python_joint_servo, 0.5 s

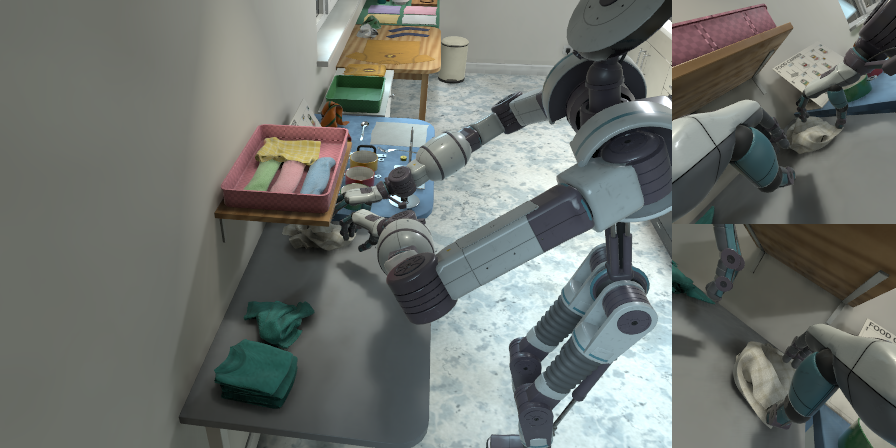R joints 36 61 -54 95 -31 -15 94, 697 -356 788, 48 13 -87, 83 24 50, 85, tips 21 5 154, 30 110 154, 5 110 154. L joints 77 24 -104 104 -9 -50 88, 627 -176 846, 36 -25 -90, -73 52 -44, 35, tips 21 -30 153, 30 -86 155, 6 -86 155. Torso joints 537. Base. Camera 456 1285 1892, 13 -82 -56, -99 -15 -1
right.servo_j([0.624, 1.060, -0.951, 1.666, -0.541, -0.255, 1.641])
right.gripper.move(0.085)
right.move_thumb(0.021, 0.005, 0.154)
right.move_index(0.030, 0.110, 0.154)
right.move_middle(0.005, 0.110, 0.154)
left.servo_j([1.339, 0.418, -1.809, 1.816, -0.165, -0.868, 1.543])
left.gripper.move(0.035)
left.move_thumb(0.021, -0.030, 0.153)
left.move_index(0.030, -0.086, 0.155)
left.move_middle(0.006, -0.086, 0.155)
torso.move(0.537)
base.move(0.000, 0.000, 0.000)

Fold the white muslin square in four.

right.servo_j([0.553, 1.076, -0.898, 1.693, -0.621, -0.228, 1.694])
right.gripper.move(0.089)
right.move_thumb(0.022, 0.001, 0.153)
right.move_index(0.030, 0.111, 0.154)
left.servo_j([1.360, 0.429, -1.826, 1.841, -0.134, -0.882, 1.538])
